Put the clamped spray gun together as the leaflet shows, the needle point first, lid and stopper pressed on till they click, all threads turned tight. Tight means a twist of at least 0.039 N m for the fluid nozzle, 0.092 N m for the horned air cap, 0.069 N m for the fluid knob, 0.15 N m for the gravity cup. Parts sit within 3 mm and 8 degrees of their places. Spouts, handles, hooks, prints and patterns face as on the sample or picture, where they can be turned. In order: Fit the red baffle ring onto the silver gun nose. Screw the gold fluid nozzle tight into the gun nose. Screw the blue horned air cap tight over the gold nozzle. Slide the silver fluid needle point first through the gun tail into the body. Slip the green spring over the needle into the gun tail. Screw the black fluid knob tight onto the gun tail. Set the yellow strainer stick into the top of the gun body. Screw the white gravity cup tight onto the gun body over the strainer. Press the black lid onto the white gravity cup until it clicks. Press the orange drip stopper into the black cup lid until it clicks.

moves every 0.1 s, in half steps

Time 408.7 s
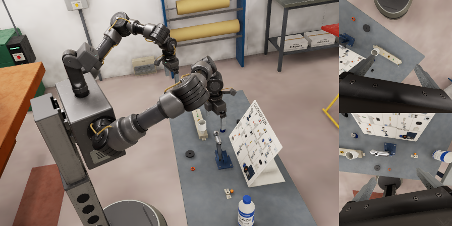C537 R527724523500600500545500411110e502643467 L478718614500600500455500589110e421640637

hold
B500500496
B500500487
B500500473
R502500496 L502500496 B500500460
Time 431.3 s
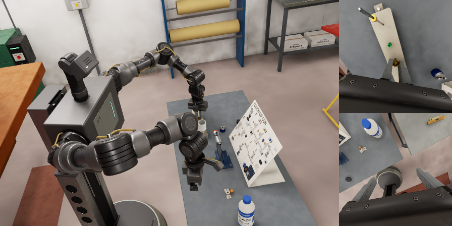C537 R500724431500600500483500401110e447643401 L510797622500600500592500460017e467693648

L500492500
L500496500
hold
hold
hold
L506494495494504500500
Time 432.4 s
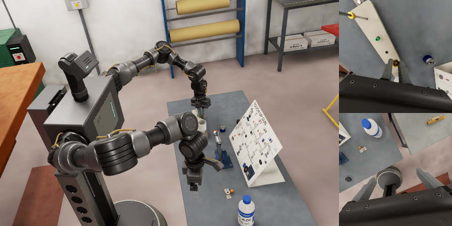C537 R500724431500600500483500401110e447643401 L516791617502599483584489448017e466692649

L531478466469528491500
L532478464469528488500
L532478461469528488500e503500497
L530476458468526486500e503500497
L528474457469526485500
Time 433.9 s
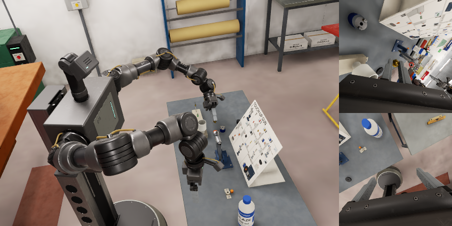C537 R500724431500600500483500401110e447643401 L532776586509555417521417448017e466702649

L500486459471514472500
L497486462470512471500
L494486464470512471500
L494488467471510469500
L494488467471508469500
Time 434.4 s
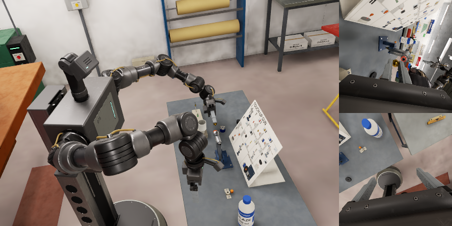C537 R500724431500600500483500401110e447643401 L531773576510530405494405469017e464712648

L491490470471506469500
L490490471471506469500
L490492471473504471500
L491492473475502474500
L492494474479502478500
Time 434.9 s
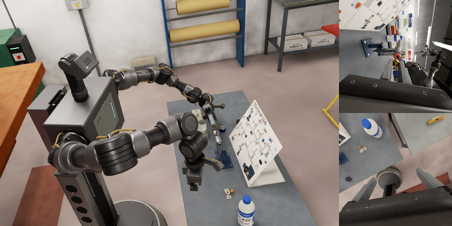C537 R500724431500600500483500401110e447643401 L529771569511506401469405491017e461724645

L494494476485500484500
L496498476492500491500
L499498476
hold
L500500494
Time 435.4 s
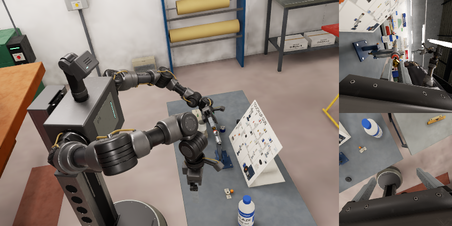C537 R500724431500600500483500401110e447643401 L528770565511500401464407496017e461729643

hold
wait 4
L500498497
L502498493
L502498490
L502500487
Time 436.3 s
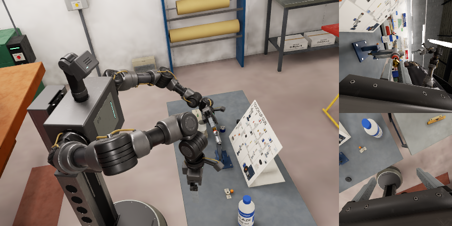C537 R500724431500600500483500401110e447643401 L528770563511500401464407496017e461729642

L502500487
L500500489
L500500489
L500500489
L500498489
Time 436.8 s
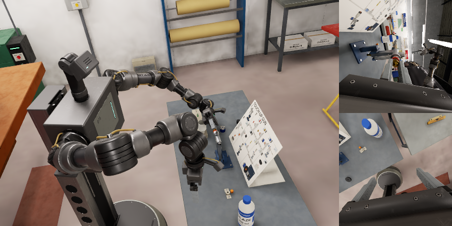C537 R500724431500600500483500401110e447643401 L529770560511500401464407496017e462729641

L502498490
L500500492
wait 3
L500500497
hold
hold
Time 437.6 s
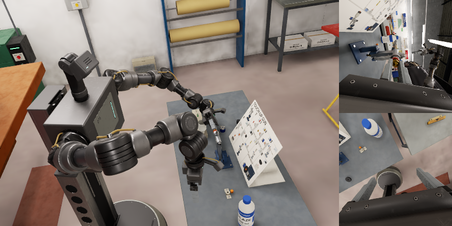C537 R500724431500600500483500401110e447643401 L529770560511500401464407496017e463729641

hold
L500500497
hold
L500500497500500486500
L500500500506500445500
L500500500510500403500
L500500500513500383500
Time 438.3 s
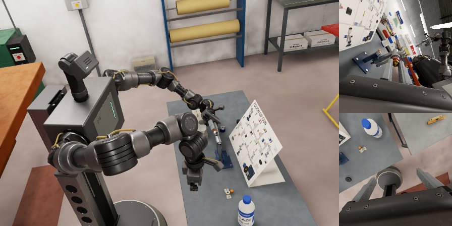C537 R500724431500600500483500401110e447643401 L529770560511500401428431492017e464729640

L500498500513500380500
L500498500513500377500
L500498500513500377500
L499498501512500382500
L499498501510500397512
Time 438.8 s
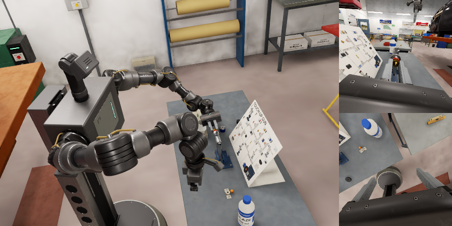C537 R500724431500600500483500401110e447643401 L529770560511500401404527489017e467727638

L499498501506500437500
R499498501
hold
R500500500 L499500499498500516500
L500500497494500555500
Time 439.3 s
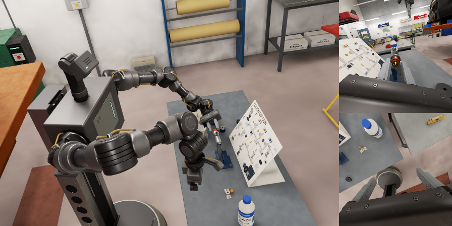C537 R500724431500600500484500401110e447643401 L529770560511500401408538489029e468726637

L500500497489500596500
L500500500488500618500
L499500501487500623500
L500500500487500623500
L500502500487500623500
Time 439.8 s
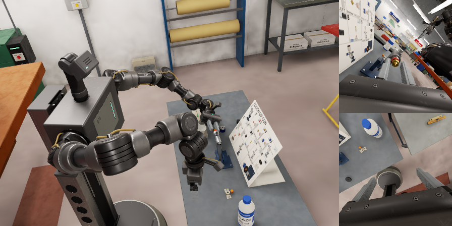C537 R500724431500600500483500401110e447643401 L529770560511500401419442491029e464728640

L500500500487500623500
L500498500487500606500
L499500501492500565500
L500500500498500524500
hold
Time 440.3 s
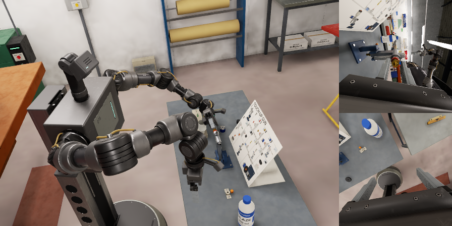C537 R500724431500600500483500401110e447643401 L529770560511500401466406496029e462730641

L500500500500500500483
hold
hold
L500498500
hold
hold
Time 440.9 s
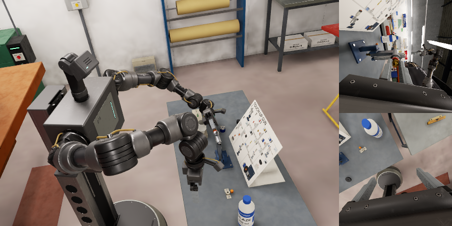C537 R500724431500600500483500401110e447643401 L529770560511500401467406496019e462730641

L500500500502500484492
L500500500507500444500
L500500500511500404500
L500500500512500384500
L500498500513500380500e520484489
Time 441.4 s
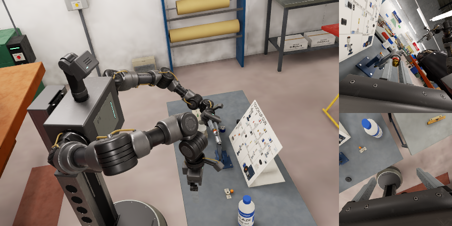C537 R500724431500600500483500401110e447643401 L529770560511500401417445491019e464729640

L500498500515500379500
L500498500513500377500
L499498499513500377500
L499498499512500393510
L499498499506500434500
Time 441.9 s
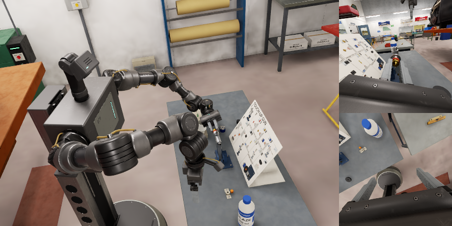C537 R500724431500600500483500401110e447643401 L529770560511500401409539490022e468726637

hold
hold
L500500500500500514500
L500502500494500555500
L500500500489500596500
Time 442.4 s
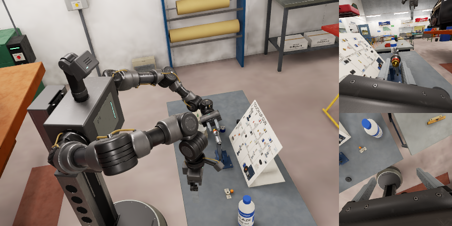C537 R500724431500600500483500401110e447643401 L529770560512500401403522489029e468726637

L497500500485500618500
L499498501487502623500
L500500500488502621500
L500500500488500621500
L500500500487500623500
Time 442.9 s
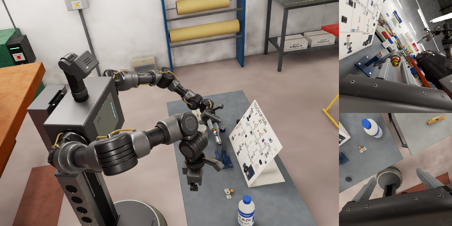C537 R500724431500600500483500401110e447643401 L529770560511500401432427492029e464728640

L500500500488500607500
L500500500492500568500
hold
hold
L500500500501500499483
